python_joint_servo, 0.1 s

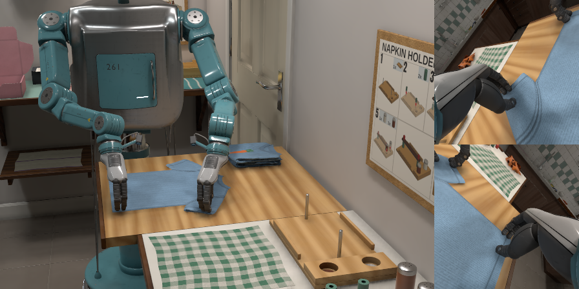R joints 52 -1 -51 57 10 -61 40, 607 -11 17, 0 0 -100, 99 12 0, 28, tips 15 25 124, 21 68 126, 4 69 125. L joints 49 16 -25 54 36 -55 -14, 645 226 16, 0 0 -100, -94 35 0, 19, tips 16 -32 123, 21 -65 124, 4 -68 125. Torso joints 346. Base. Camera 2045 106 684, -94 10 -33, 11 99 -1
right.servo_j([0.907, -0.026, -0.883, 0.990, 0.179, -1.068, 0.698])
right.gripper.move(0.028)
right.move_thumb(0.015, 0.025, 0.124)
right.move_index(0.021, 0.068, 0.126)
right.move_middle(0.004, 0.069, 0.125)
left.servo_j([0.854, 0.272, -0.429, 0.939, 0.622, -0.966, -0.237])
left.gripper.move(0.019)
left.move_thumb(0.016, -0.032, 0.123)
left.move_index(0.021, -0.065, 0.124)
left.move_middle(0.004, -0.068, 0.125)
torso.move(0.346)
base.move(0.000, 0.000, 0.000)

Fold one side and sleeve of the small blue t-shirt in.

right.servo_j([0.907, -0.028, -0.884, 0.981, 0.178, -1.061, 0.697])
right.move_thumb(0.015, 0.025, 0.125)
left.servo_j([0.855, 0.270, -0.430, 0.932, 0.623, -0.962, -0.240])
left.gripper.move(0.023)
left.move_thumb(0.016, -0.029, 0.124)
